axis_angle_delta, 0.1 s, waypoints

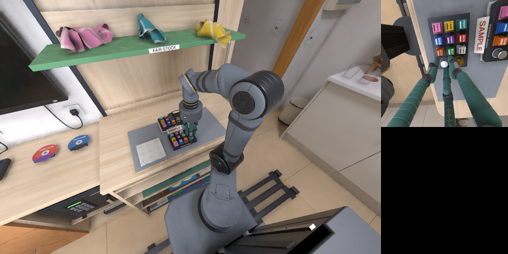R 398 -38 57, 0 0 -100, 79 62 0, 29. Base. Head -24 48. Camera 12 136 582, 61 -28 -74, -41 -91 0

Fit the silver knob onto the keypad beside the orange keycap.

position: 0.0 0.0 1.6; rotation: 0.25 0.25 0.93 0.5
base: 0.0 0.0 0.0
head: 0.2 0.1
